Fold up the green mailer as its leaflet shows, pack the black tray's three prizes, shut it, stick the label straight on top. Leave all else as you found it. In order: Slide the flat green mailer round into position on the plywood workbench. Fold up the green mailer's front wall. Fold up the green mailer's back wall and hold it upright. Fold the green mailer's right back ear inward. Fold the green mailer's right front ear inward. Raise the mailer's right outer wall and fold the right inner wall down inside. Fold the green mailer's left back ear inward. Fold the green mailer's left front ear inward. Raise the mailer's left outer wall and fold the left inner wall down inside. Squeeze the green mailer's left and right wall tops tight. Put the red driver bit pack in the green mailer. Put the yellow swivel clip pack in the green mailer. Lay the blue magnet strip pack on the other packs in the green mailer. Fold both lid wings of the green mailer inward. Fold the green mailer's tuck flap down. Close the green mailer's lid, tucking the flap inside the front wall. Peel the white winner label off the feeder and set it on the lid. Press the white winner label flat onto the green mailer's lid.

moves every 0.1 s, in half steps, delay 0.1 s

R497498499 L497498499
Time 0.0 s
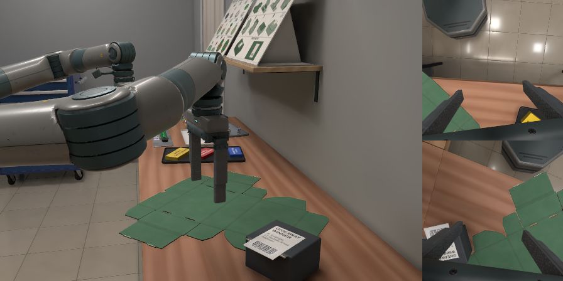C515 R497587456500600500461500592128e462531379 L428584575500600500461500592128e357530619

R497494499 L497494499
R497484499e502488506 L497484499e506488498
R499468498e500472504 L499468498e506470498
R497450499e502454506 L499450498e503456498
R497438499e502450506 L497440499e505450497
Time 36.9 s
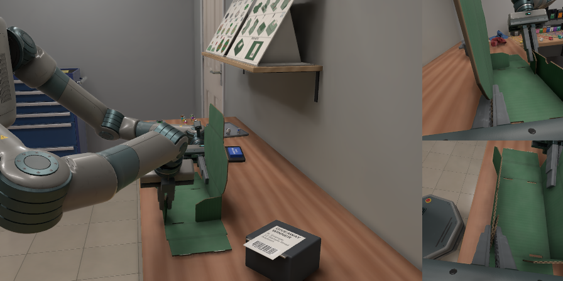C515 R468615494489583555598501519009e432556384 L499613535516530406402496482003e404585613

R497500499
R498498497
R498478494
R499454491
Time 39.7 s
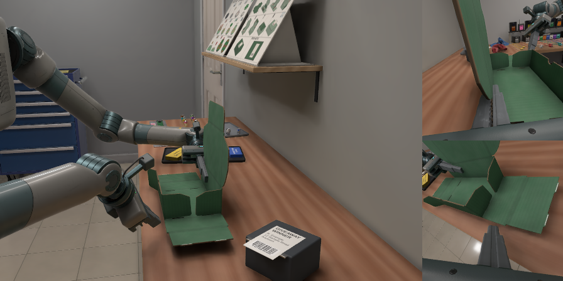C515 R466613464531570565541552425000e396557352 L498611534517522404402496481003e403587612

R533542493
R546528509
R551512513
R540490508 L499500498500500500500
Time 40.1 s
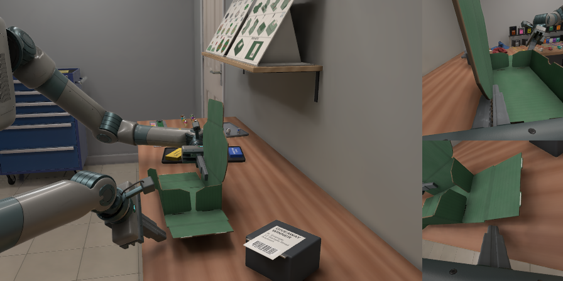C515 R471620461539570560516559421000e393563353 L498610535518519403402496481003e402588612

R528472499 L499504498503500501500
R515458502 L497508495507500500500
R508454509 L496512493513502501500
R503450524e527488509 L496514493515504502500
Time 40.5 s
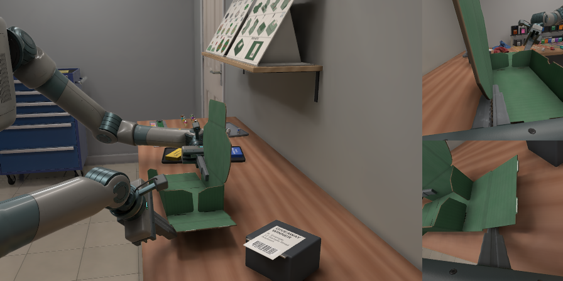C515 R476618462539570560516559421000e397563355 L499611534519520404402495479003e402588612

R500450538499498503500 L498514494517504501500
R502450544501492509500 L498512497514504500500
R507452545501488516540
R514458548499484522540
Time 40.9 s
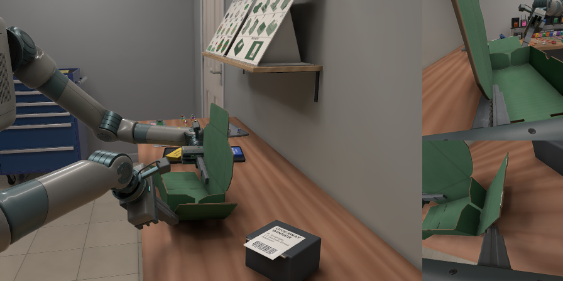C515 R477610466537571560516559421000e402561357 L499613533519527406402495479003e402587613

R518464555497482525540
R522470569493480523513
R524476579488482522500
R526490583479486516500
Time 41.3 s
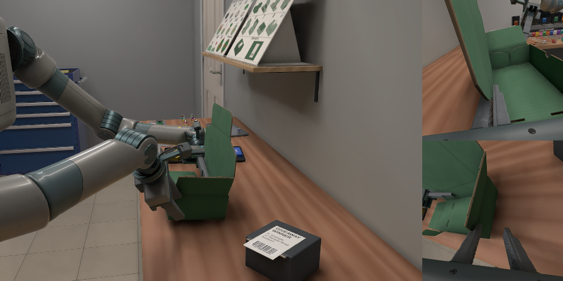C515 R480605474523576561516559421046e414558364 L499613534519528406402495479004e403586613

R527506584470490509500 L492500479
R527522580458494501500
R526534571448498493500
R518546566440500488500
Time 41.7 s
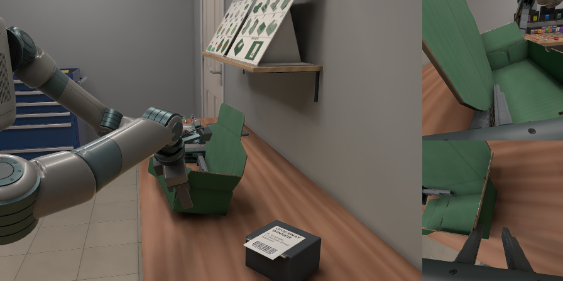C515 R484603481514584552517550415040e427554376 L500614539521530407403495477007e402585615

R498498501500500500500 L498498497500500500500
R495492496515500505505
R495490489
R497492495507500503500
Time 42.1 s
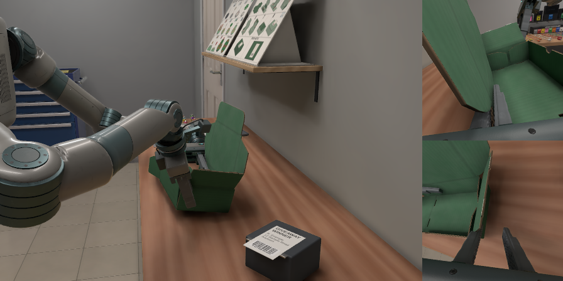C515 R486604483517588544519541411046e430553380 L501614542523530407404494474006e401585617

hold
hold
R496500490504500502500 L494500494
R494504480512500504461 L494500490
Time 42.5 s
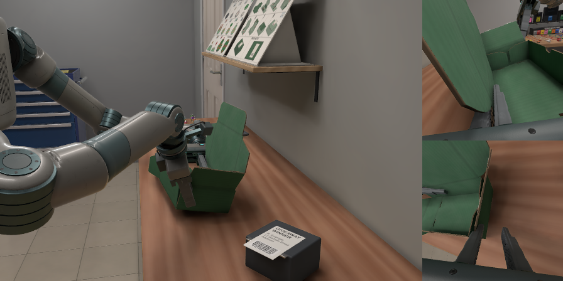C515 R486603482516587547518544412039e430553379 L501614541523529407403494475006e401585616

R493508467518500505500 L493500485502506496500
R491510459522500505500 L491498482
R495510454525500506500 L491498482499508498500
R499510453525500506500 L490500480501508497500
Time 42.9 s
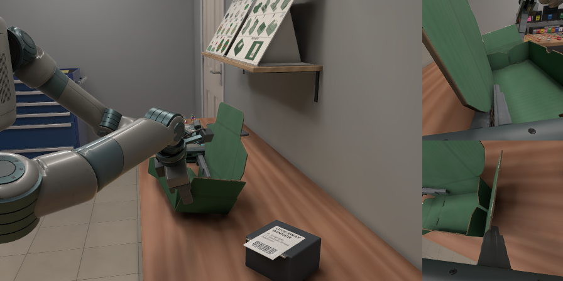C515 R485604478514583553517551416000e425555374 L500614539522530407403495475006e401585616

R503512453525500506500 L490500480501508497500
R509512454525500506500 L490500480501510497500
R512516455527500505500 L490498480
R518514458527502505500 L490498480
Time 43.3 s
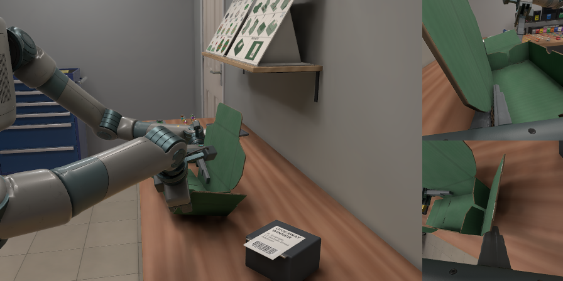C515 R485606471511576564516563424000e417558367 L500614537522530407403495476006e401586615

R523516462527502505500 L487498480498512497500
R527514464525500506500 L486498481
R526514470522500505500 L487498482498514497500
R521510477517500504500 L489496486
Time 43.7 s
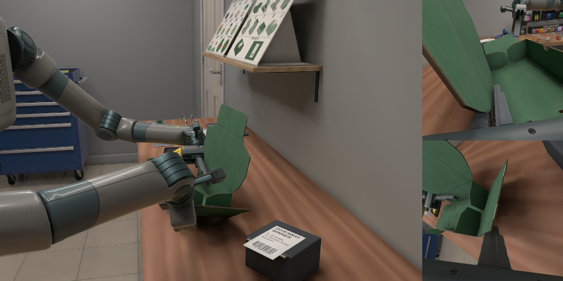C515 R488609465509566575514573433000e412562365 L499614534522530407403496476008e401587614

R513506487511500503500 L489496490
hold
hold
hold
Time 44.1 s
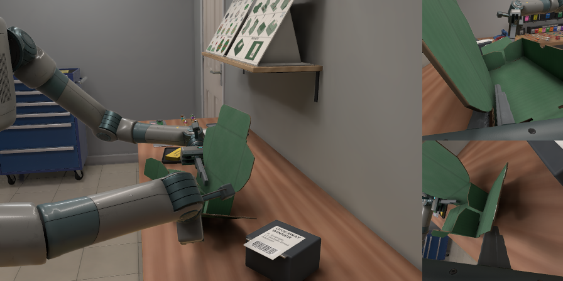C515 R491610462508560580512579439000e411564366 L499614533521530407403496477011e401587614

hold
R502508496
R505516490
R510526482
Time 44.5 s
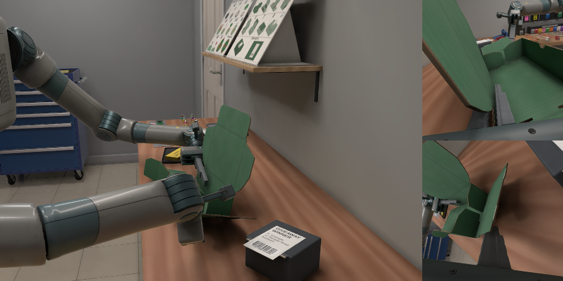C515 R491611461508560580512579440000e411564366 L499614533521530407403497477012e401587614

R511530476
R513534475
R512534474
R511530476
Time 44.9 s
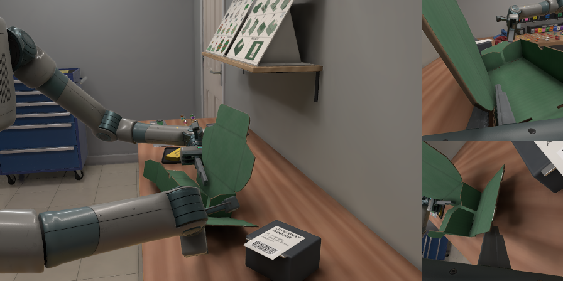C515 R493616458508560580512579440000e411566367 L499614533521530407403497477013e401587614

R509524480
R506516487
hold
hold
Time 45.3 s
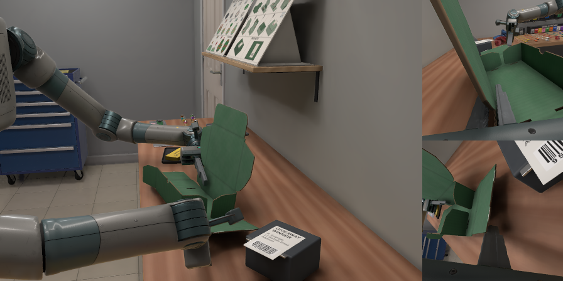C515 R494620455508560580513579440000e411567368 L499614533521530407403497477014e401587614

hold
hold
R499500498 L491496496
R501500494 L491494496
R501502490 L492490498500516500500
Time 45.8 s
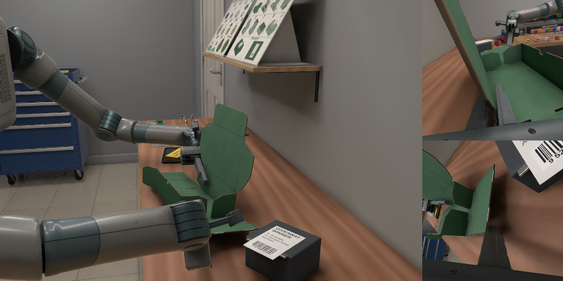C515 R494620454508560580513579440000e411567368 L499614532521530407403497477014e401587614

R503502489 L492488498500518500500
L492490498500518500500
R500500496
hold
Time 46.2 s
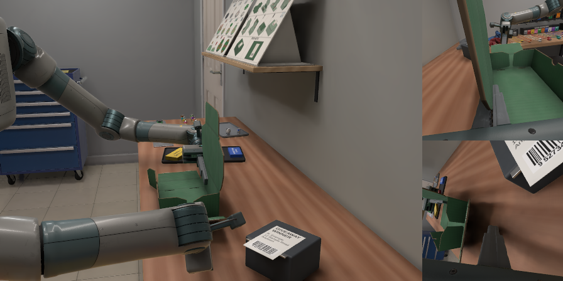C515 R495621452508560580512579440000e411567368 L498613532514530406401496484003e404585613

hold
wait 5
L499498503
hold
hold
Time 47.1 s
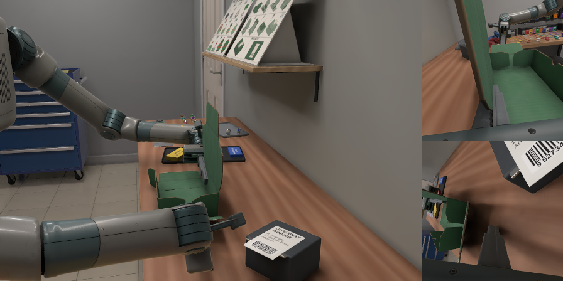C515 R495621452508560580512579440000e411567368 L498612532513530406401496485003e406585612

hold
R491494508500502500500 L498502501
R485490514500504500500 L498504501
R478486518500506500500 L498508501
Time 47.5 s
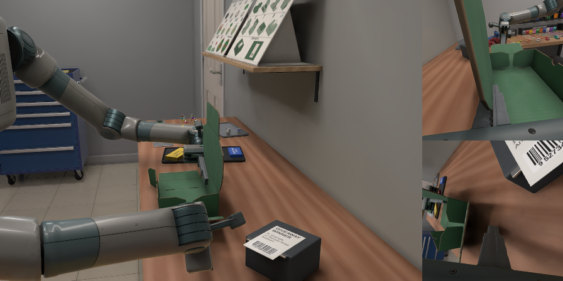C515 R495620453508560580512579439000e411567368 L498613532513530406401496485003e406585612

R478484521500506500500 L498508501
R480484520500506500500
R483486518500506500500
R489490512
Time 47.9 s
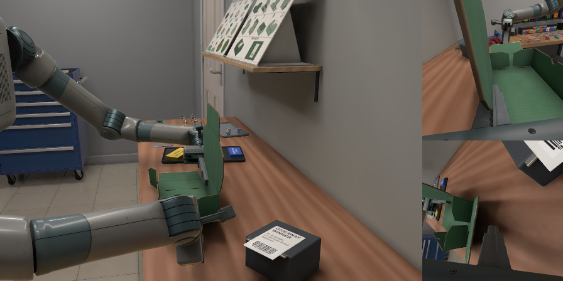C515 R491618456511560579510579439000e408567366 L498613532513530406401496485003e406585612

R493494507
hold
hold
hold
R495474515499500498500
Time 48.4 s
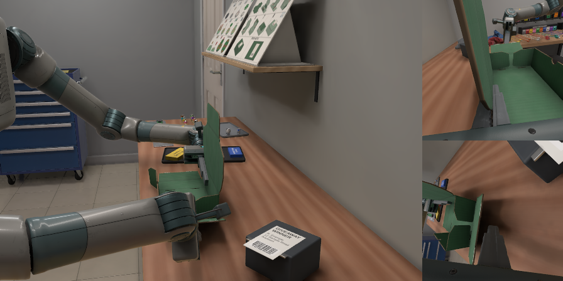C515 R490618457512560579509579439000e407567365 L498613532513530406401496485003e406585612

R491448531496500498500
R490428549493500497500
R490422559490500499500
R488424567487500499500
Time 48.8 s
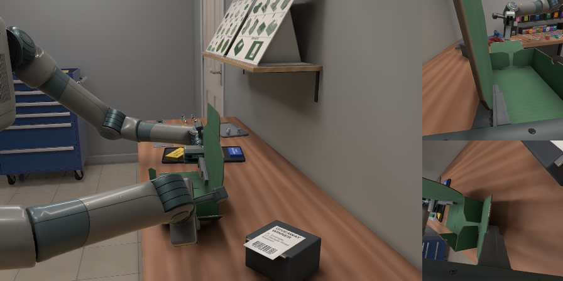C515 R489610462513562578510577437000e408564364 L498613532513530406401496485003e406585612

R488430571485500498500
R488448571482500497500
R489470569482500497540
R488490564482500497540
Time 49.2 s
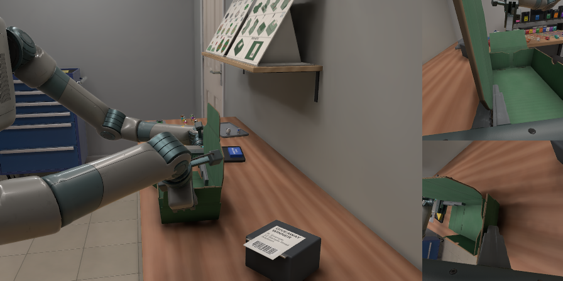C515 R488600472514568572510571431000e415558366 L498613532513530406401496485003e406585612

R488502564482500497540
R488508567479500497500
R487512570479500497500
R491510553485500498500
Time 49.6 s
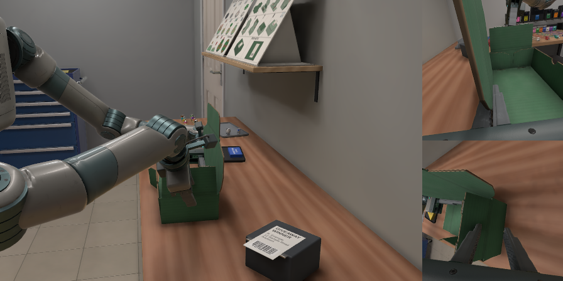C515 R486601483515575564511563423048e422557372 L498613532513531406401496485003e406585612

hold
R497502514
hold
hold
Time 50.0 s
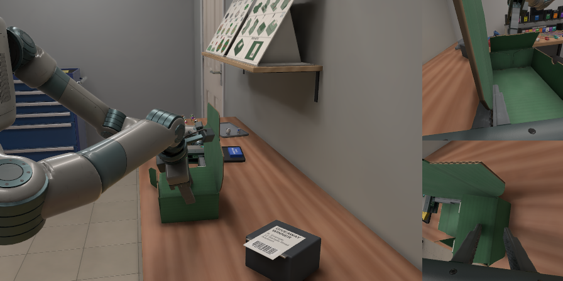C515 R486602488515579560512559420047e427556378 L498613533513530405401496485003e406585612

hold
R497508514487498499500
R493520523472498497500
R495530529456498494500
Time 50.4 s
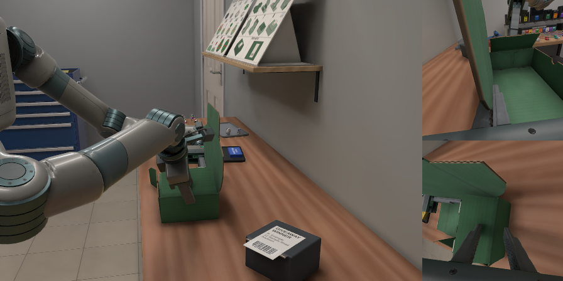C515 R485602488515580558512556418047e428556378 L498613533513530405401496486003e406585612

R495534527447500491500
R496536519443502489500
R496536509445502487500
R498528504459502491500e541478569
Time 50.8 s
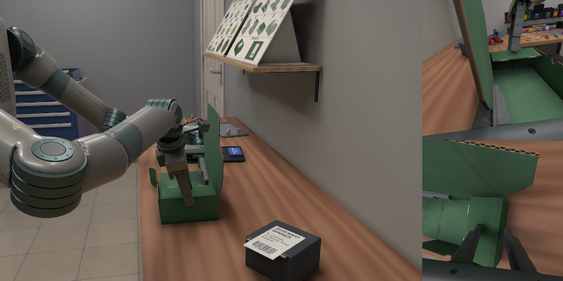C515 R485608492519592534514531406048e437553390 L498614533513532406401496486003e406585612

hold
hold
hold
hold
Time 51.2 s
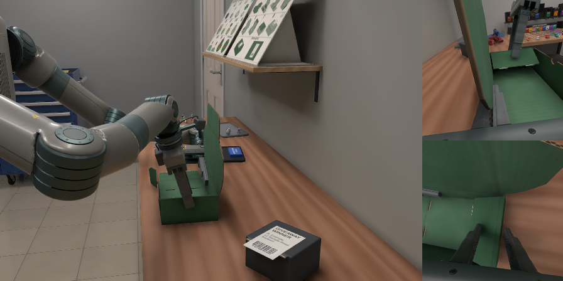C515 R485610493523595521514518403048e442550398 L498614533513532406401496485003e406584612

hold
R500522496479500497500
R503540493465500494494
R503552493465498494500
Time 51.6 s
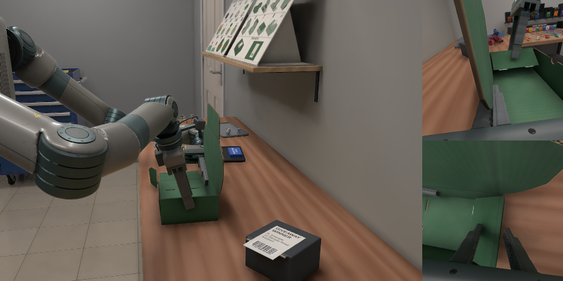C515 R485611492523596516514513402047e442550399 L498614533513532406401496485003e406584612

R504554491476500496494
R501542490
R500526488496500500464
R500512488
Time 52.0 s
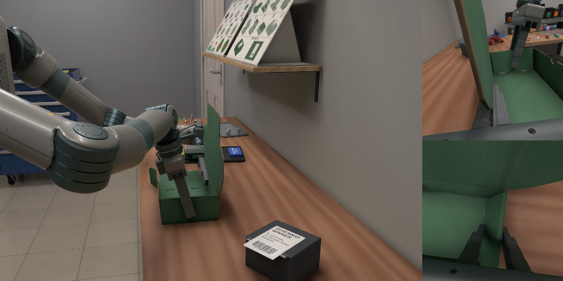C515 R485619492525597504515500401028e445551407 L498614533513531406401496485003e406585612

R501506487
R500506486497500499500
R501504483
hold
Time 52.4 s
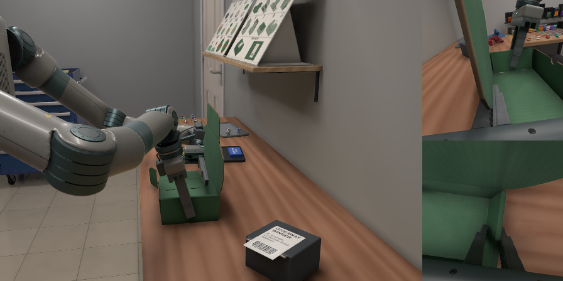C515 R486619491525597506515502401024e444551406 L498614533513531406401497485003e406585612

R500504486
hold
hold
hold
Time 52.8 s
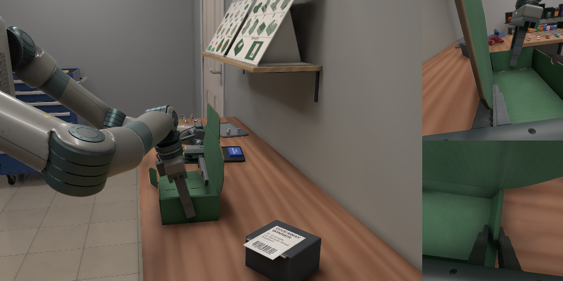C515 R486619490525597506515502401017e444551405 L498614533513531406401497485003e406585612

hold
hold
hold
hold
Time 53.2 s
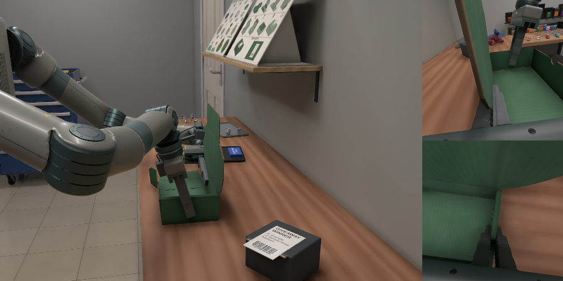C515 R486619489526597504515500401009e444551405 L498614533513531406401497485003e406585612

R499516498
R499528498
R499540498
R499548498
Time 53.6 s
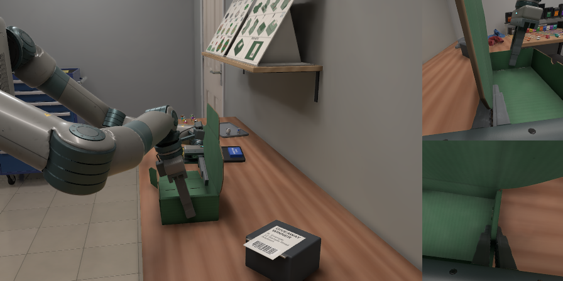C515 R486619489526597504515500401010e444551405 L498614533513531406401497485003e406585612

R499546498
R499536498 L499502498496502500533
R499520498
R497508499 L498502504499502498500
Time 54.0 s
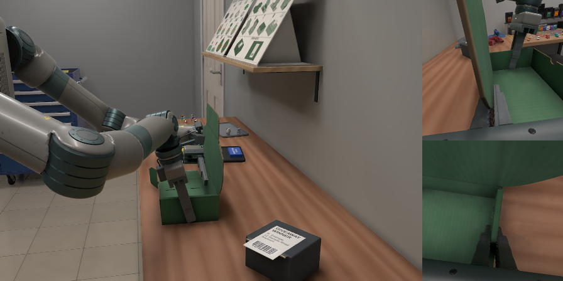C515 R486622489526597504515500401010e443553406 L498614533513531406401497485022e406585612

R497506499 L492500536512500497500
L484500572527498495500
L478498604541498493500
L475498618545498493500
